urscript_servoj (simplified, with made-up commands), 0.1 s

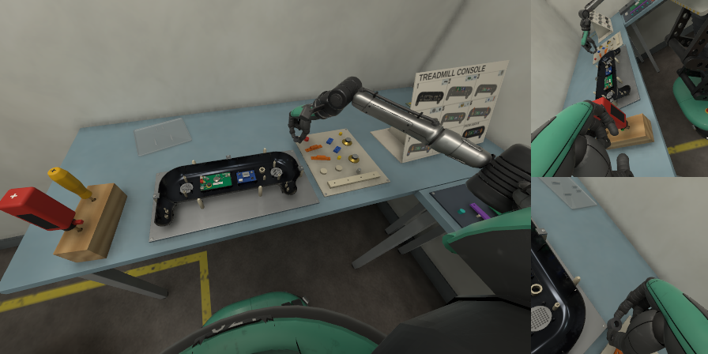R joints 55 58 -54 96 63 -56 11, 570 -259 99, 0 -1 -100, 93 38 0, 6, tips 15 32 124, 15 62 125, 6 44 66, -10 42 59, -22 41 54. L joints 43 108 -45 98 141 -78 -87, 342 460 223, -1 0 -100, -26 97 0, 16, tips 17 -25 107, 17 -68 108, 6 -43 74, -10 -41 66, -21 -39 59. Torso joints 274. Base. Head -15 47. Camera 117 -20 515, 59 -18 -79, -25 -97 2
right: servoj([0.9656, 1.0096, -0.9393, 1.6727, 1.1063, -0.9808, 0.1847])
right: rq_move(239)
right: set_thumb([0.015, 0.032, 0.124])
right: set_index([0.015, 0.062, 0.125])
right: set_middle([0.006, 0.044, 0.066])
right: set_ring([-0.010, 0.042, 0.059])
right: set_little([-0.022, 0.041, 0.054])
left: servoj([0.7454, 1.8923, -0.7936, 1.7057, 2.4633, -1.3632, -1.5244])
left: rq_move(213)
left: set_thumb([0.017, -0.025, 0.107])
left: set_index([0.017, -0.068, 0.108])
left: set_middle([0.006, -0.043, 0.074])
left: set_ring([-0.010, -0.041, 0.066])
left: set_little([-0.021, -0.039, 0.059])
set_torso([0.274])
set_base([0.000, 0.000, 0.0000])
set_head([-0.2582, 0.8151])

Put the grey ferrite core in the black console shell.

right: servoj([0.9402, 0.9975, -0.9535, 1.8099, 1.0372, -1.0144, 0.2914])
right: rq_move(255)
right: set_thumb([0.016, 0.039, 0.122])
right: set_index([0.016, 0.054, 0.124])
right: set_middle([0.006, 0.044, 0.065])
right: set_ring([-0.010, 0.042, 0.058])
right: set_little([-0.022, 0.041, 0.053])
left: rq_move(214)
